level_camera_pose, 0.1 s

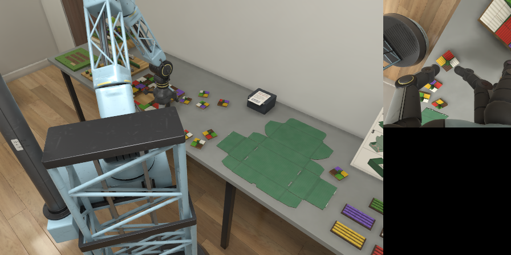R -155 919 1134, 0 100 -2, 20 2 98, 34, tips 0 -30 176, 30 125 157, 0 27 178, -30 124 157. Base. Camera 999, -2 66 75, 100 2 0
R461730534500600498520502598034t500500500i500500500m500500500r500500500 B500500500

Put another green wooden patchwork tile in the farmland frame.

R463733534500600499523501597034
